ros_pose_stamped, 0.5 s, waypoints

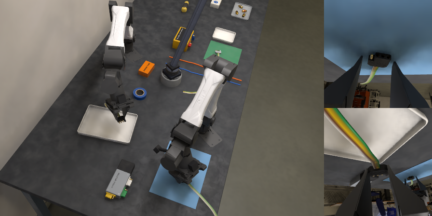R 355 107 882, 8 53 -85, -99 13 -1, 31. L 282 438 816, -6 48 -88, -99 -12 1, 50. Camera 722 737 1861, -43 -46 -78, -80 60 9
right_pose: {position: {x: 0.3548, y: 0.1069, z: 0.8815}, orientation: {x: -0.633, y: 0.722, z: 0.179, w: 0.213}}
right_gripper: {position: 0.0308}
left_pose: {position: {x: 0.2821, y: 0.4375, z: 0.8164}, orientation: {x: -0.723, y: 0.645, z: 0.188, w: 0.163}}
left_gripper: {position: 0.0498}

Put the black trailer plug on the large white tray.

right_pose: {position: {x: 0.3641, y: 0.1097, z: 0.8580}, orientation: {x: -0.663, y: 0.698, z: 0.180, w: 0.202}}
right_gripper: {position: 0.0260}
left_pose: {position: {x: 0.2826, y: 0.4341, z: 0.8397}, orientation: {x: -0.723, y: 0.645, z: 0.188, w: 0.162}}
